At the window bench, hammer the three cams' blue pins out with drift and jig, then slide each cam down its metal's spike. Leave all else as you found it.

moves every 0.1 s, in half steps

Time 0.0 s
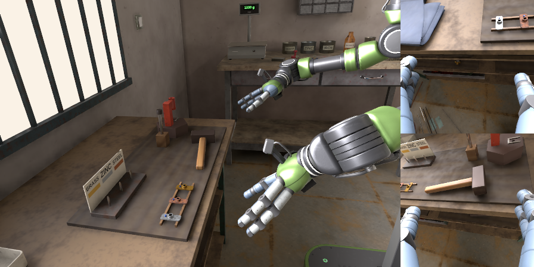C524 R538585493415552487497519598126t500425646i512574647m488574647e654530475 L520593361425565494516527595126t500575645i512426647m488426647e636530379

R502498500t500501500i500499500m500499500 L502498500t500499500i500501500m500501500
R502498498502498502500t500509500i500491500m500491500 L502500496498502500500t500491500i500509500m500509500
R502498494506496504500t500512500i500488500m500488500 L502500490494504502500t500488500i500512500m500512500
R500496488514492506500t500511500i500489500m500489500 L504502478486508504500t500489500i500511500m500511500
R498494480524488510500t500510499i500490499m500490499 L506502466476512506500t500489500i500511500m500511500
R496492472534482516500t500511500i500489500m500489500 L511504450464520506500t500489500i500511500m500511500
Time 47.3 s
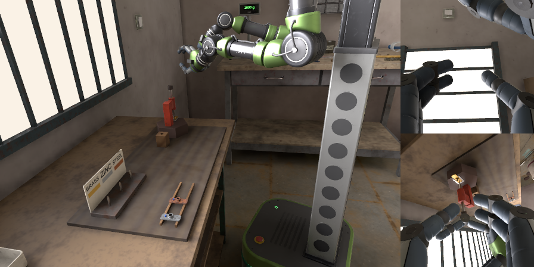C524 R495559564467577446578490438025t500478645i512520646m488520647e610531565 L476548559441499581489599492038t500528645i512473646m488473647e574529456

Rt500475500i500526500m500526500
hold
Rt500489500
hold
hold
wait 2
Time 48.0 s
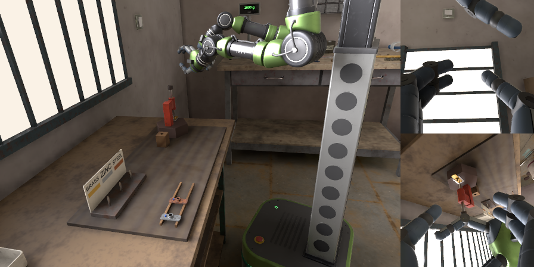C524 R495559564467577446578490438070t500456646i512543646m488543646e610531565 L476548559441499581489599492038t500528645i512473646m488473647e574529456

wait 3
R502498498
hold
hold
L502500492496500502500t500509500i500491500m500491500
L504502482492502506500t500516500i500484500m500484500
L504504466482502510500
L507508448472502514500
L507510430460502518500i500496500
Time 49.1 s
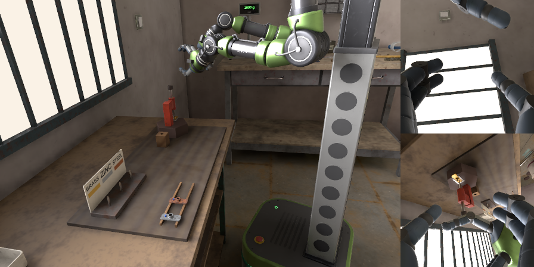C524 R495559564467577446578490438070t500456646i512543646m488543646e610531565 L477549555442504581484597484067t500543645i512459646m488459647e576529455

L507512414452504521500
L507514406448504521500
L507514402446502519500
L505512400444502517500
L505512398442500515500
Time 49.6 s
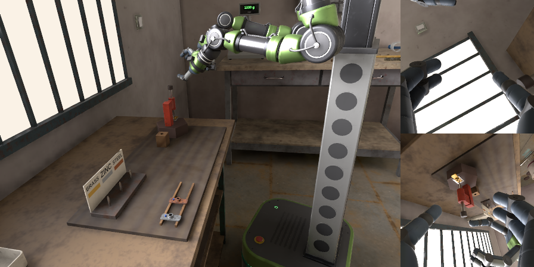C524 R495559564467577446578490438070t500456646i512543646m488543646e610531565 L478553536442526577470582450069t500544645i512457646m488457647e586526451

L505510396442500511500
L503510396442498509500
L503508394442496507500
L503508394440494505500
L503508392440492503500
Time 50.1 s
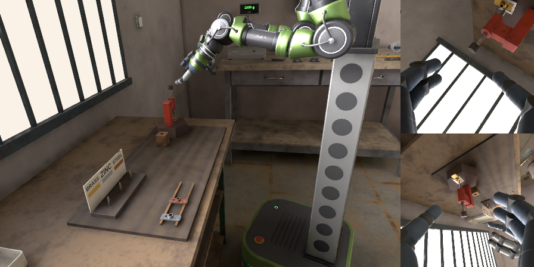C524 R495559564467577446578490438070t500456646i512543646m488543646e610531565 L478556513439552560466551421069t500544645i512457646m488457647e593523450

L503506392440492499500
L501504390442490497500
L503504392444488495500
L503504400448488493500
L503502414456488494500
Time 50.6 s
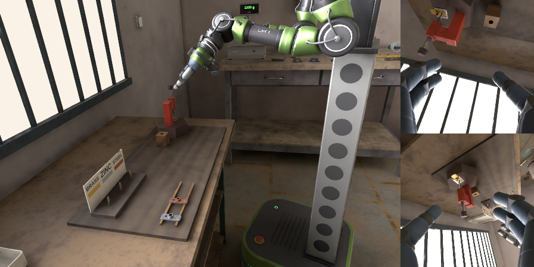C524 R495559564467577446578490438070t500456646i512543646m488543646e610531565 L479558490437572530472515405069t500544645i512457646m488457647e596522452

L503500436466490494500
L502500458478492496500
L502500478488496498500
hold
L502498496
